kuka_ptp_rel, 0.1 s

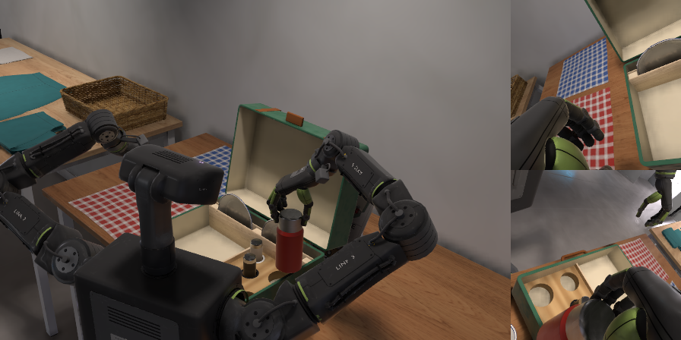R joints 134 42 -113 95 -29 73 127, 398 -110 253, -1 -1 -100, -16 99 -1, 48, tips 16 15 124, 22 78 125, 4 78 126, -13 70 122, -28 72 109. L joints 138 77 -101 119 92 -89 42, 398 330 244, -1 0 -100, -100 -1 1, 31, tips 15 -24 124, 21 -69 126, 4 -70 125, -12 -71 122, -28 -72 109. Torso joints 286. Base. Camera -748 -580 1021, 80 39 -46, 45 -89 1

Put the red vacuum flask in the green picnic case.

R: PTP_REL {A1 -1.50, A2 -1.95, A3 -0.06, A4 -1.48, A5 -0.23, A6 -1.15, A7 -0.48}
R: GRIP(33.5)
L: GRIP(31.0)
